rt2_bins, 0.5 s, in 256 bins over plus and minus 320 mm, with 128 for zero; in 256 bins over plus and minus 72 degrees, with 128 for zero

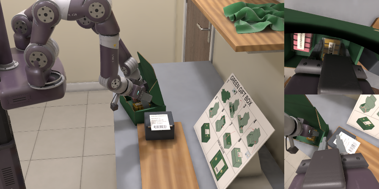R 440 -225 1043, 74 25 -62, 37 -93 8, 30. L 501 -72 910, 30 -1 -95, -5 -100 0, 56. Base. Camera -74 -1398 1768, 34 80 -49, 92 -40 -2

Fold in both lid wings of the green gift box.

0 128 128 128 128 128 128 174 130 128 128 128 129 128 110 128 128 128
